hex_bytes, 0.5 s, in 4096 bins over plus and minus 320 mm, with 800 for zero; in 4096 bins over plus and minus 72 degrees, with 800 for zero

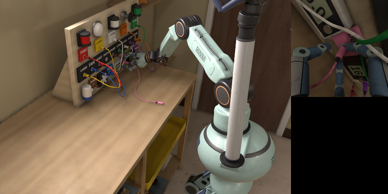R -81 812 1583, -83 42 37, 17 -44 88, 40, tips 0 -29 146, 23 11 145, -25 15 147. Base. Camera 877, 2 56 83, 100 -4 0

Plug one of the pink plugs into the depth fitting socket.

7F980C7B1800800800C118008208007147BF7FB81E7EA8017FF801801
